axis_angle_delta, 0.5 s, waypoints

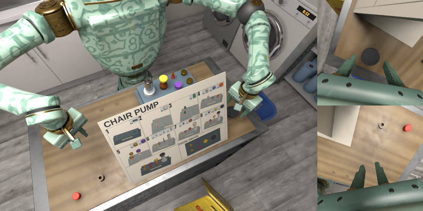R 460 -309 154, 0 0 -100, 55 -83 0, 27. L 556 296 65, 0 0 -100, -96 -27 0, 71. Base. Camera 754 -124 729, -45 17 -87, 40 91 -3

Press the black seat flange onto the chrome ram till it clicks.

right position: 0.0 0.0 0.0
left position: 0.0 -0.3 -2.0; rotation: -0.05 -0.92 -0.40 0.2
base: 0.0 0.0 0.0
